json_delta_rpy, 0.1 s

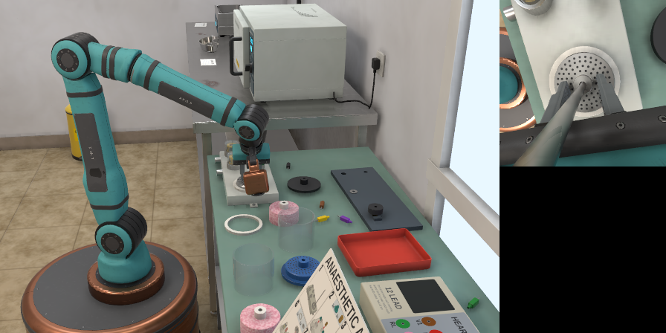R 491 34 71, -7 37 -93, 98 18 0, 38. Base. Camera 685 -1605 849, -11 90 -41, 99 11 -1

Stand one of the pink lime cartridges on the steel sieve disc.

{"arm": {"position": {"x": 3.5, "y": -5.1, "z": 9.4}}}
